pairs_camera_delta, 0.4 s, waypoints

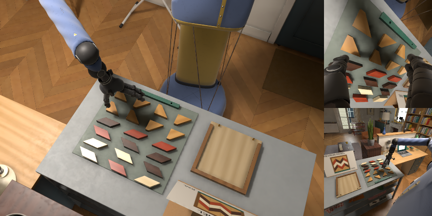R -183 -37 1484, 33 47 82, 94 -23 -25, 152, tips 0 -92 177, 15 90 178, -15 90 178. Camera 1411, 2 -48 -88

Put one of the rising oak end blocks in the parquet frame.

position x=+32 y=+26 z=-8 rotation rx=-1.1 ry=-15.0 rz=-4.1 thumb thumb_x=+0 thumb_y=+0 thumb_z=+0 index index_x=+0 index_y=+0 index_z=+0 middle middle_x=+0 middle_y=+0 middle_z=+0
